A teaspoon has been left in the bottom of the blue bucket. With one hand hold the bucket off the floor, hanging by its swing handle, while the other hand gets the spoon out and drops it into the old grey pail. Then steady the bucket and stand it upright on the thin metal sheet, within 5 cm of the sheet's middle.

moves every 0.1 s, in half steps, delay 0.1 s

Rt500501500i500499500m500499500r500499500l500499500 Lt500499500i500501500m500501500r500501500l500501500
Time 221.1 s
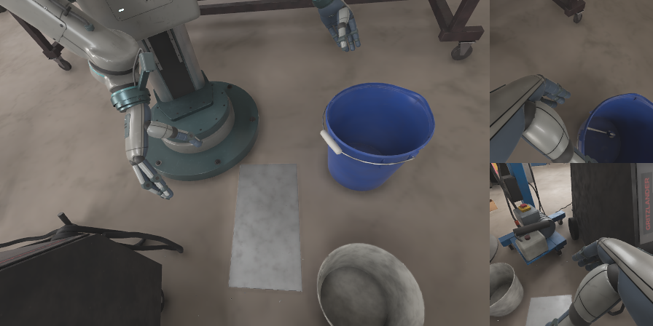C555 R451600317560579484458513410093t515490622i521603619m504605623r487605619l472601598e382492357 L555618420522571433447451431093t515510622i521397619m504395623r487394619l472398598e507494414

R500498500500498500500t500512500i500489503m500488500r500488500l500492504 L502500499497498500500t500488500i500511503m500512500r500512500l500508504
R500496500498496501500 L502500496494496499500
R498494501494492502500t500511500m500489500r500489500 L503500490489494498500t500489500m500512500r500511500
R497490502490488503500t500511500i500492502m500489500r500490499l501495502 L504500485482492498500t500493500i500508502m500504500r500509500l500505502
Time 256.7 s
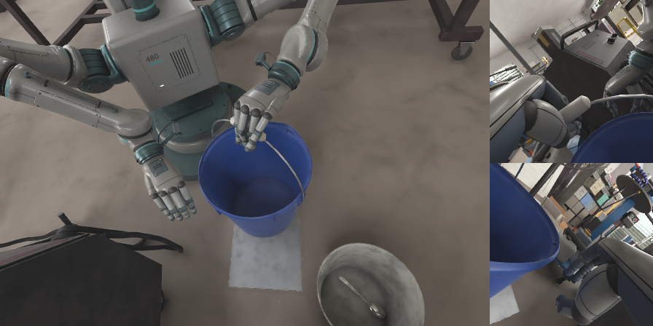C555 R441638316517591462551459424032t515524622i521571623m504571623r487571619l472573608e353549358 L480606332463581454550559563000t515457621i522450620m506456621r488453619l472410604e537581450

R516506513507510490500 L500502486e501506484
R520504511507510490500 L499502488500498500500l500502501
R519504509506510491500 L501500492
R519504509506508491500
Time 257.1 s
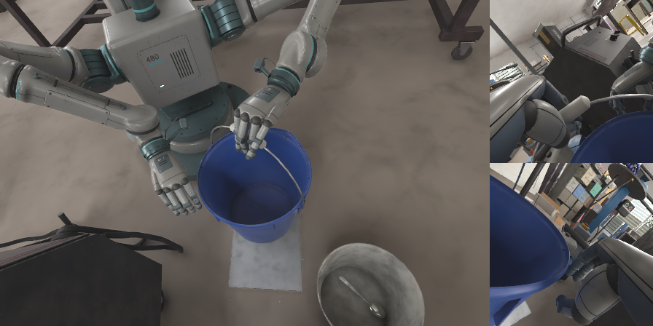C555 R444639319521591465543460419032t515524622i521571623m504571623r487571619l472573608e356550356 L480606330464581453550559564000t515457621i522450620m506456621r488453619l472412605e538582448

R515504507504506492500 Ll500502500
R511502505504506495500
R507500503
Ll500496499
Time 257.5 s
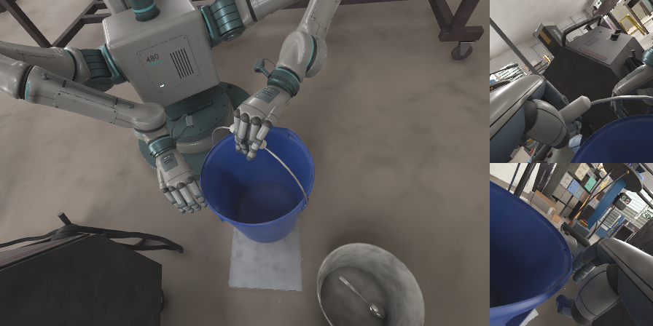C555 R447640320524591467537460416032t515524622i521571623m504571623r487571619l472573608e360550354 L480606329464581453550559564000t515457621i522450620m506456621r488453619l472415605e538582447

Ll500494498
hold
hold
R500502500t500503500m500499500r500499500l500499500 L500500500l500496499
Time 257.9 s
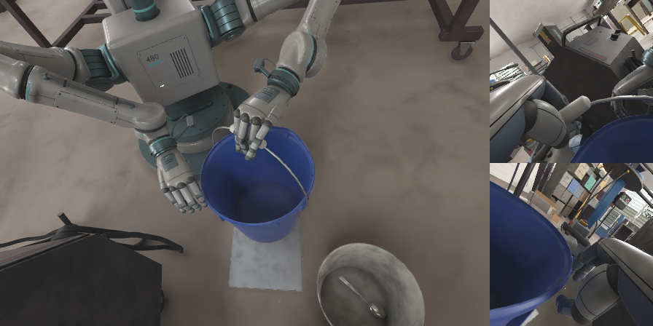C555 R447640320524591467537460416032t515524622i521571623m504571623r487571619l472573608e360550354 L480606329464581453550559564000t515457621i522450620m506456621r488453619l472409603e538582447

R500506500t501507499i500497500m500497500 L500504500l500495498
R499510498t501510498i500496500m500496499 L497508500
R497514500t500498501i500499500m501500500 L497512500l500499500e504514495
R496520498t499495501m500501500 L496518498
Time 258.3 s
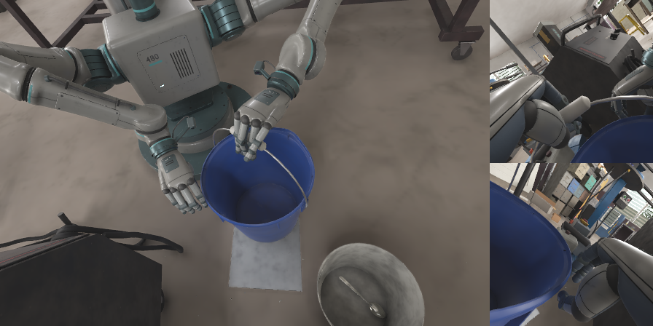C555 R447642320524591467537460416022t516531620i521568623m504568623r487571619l472572608e361551353 L479608329464581453550559564000t515457621i522450620m506456621r488453619l472404602e538582447

R496526498i500502500 L498522497
R498526497 L496522498l500501501
R498522497 L497522500
R498522497 L499522498l500501501
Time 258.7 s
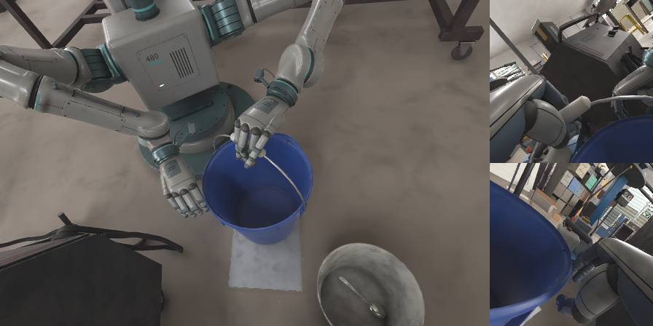C555 R447647320524591467537460416030t515525622i521570623m504570623r487571619l472572608e363553351 L479613329464581453550559564000t515457621i522450620m506456621r488453619l472405602e539585446

R499518498 L500518497l500501501
R500516500 L500514497
R500514500 L500512497l500502501
R500512500e501512492 L500512497
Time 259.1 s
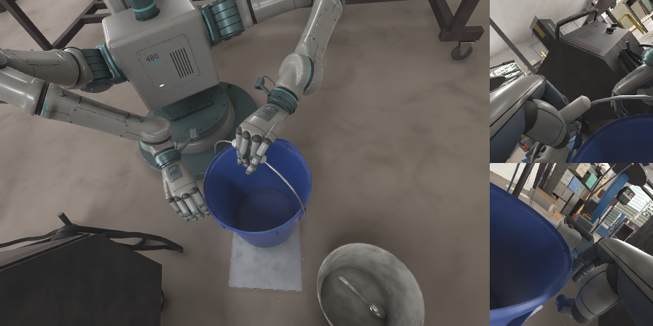C555 R446651319524591467537460416030t515525622i521570623m504570623r487571619l472572608e365555349 L479617328464581453550559564000t515457621i522450620m506456621r488453619l472407603e539587445

R500510497 L503512498
R500508497 L502508499l500502501e502518496
R500508500 L502510499e503514500
R500506500 L502510499e500506497
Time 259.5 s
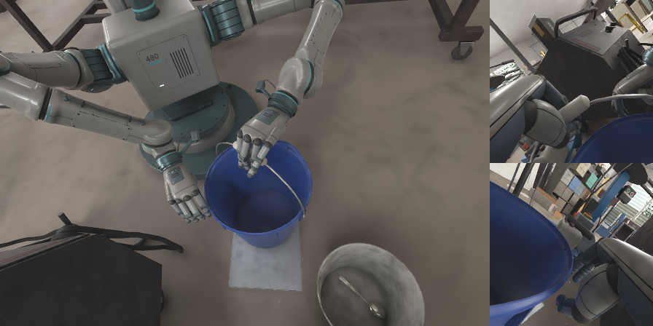C555 R446653319524591467537460416030t515525622i521570623m504570623r487571619l472572608e366557347 L479619328464581453550559564000t515456621i522450620m506456621r488454619l472409604e539589444

L502506499t503479490i499509496m498499499r500499499l500501500e499502496
L500504500t503480490r500498499e501502502
Lt502484493i498508497m499498500r500497500
Lt502489495i497508497m500499500l500496499
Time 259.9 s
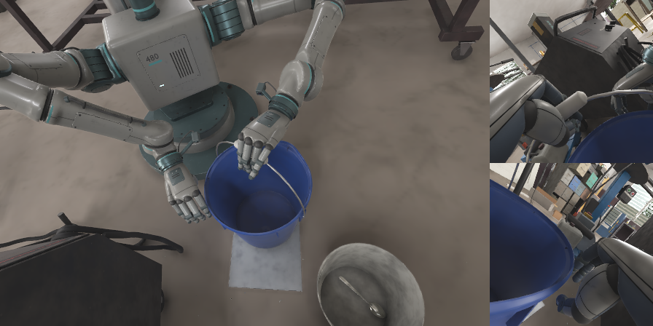C555 R446654319524591467537460416030t515525622i521570623m504570623r487571619l472572608e366557347 L479621327464581453550559564000t515453620i522447621m504454621r488452618l472410604e539590444

Lt502489495l500495498
Lt504476486i498517493m500504498r500501499l500497499
Rt500494500i500506500m500507500r500506500l500506499 Lm500503498r500501500
Rt500482500i500518500m500515500r500514501l500517496 Lt501493496i500501500m499489504r499488504l500499499
R499498498t500476500i500521499m500523500r500524500l499521494 Lt500528505i502470503m497461506r498468506l500495497
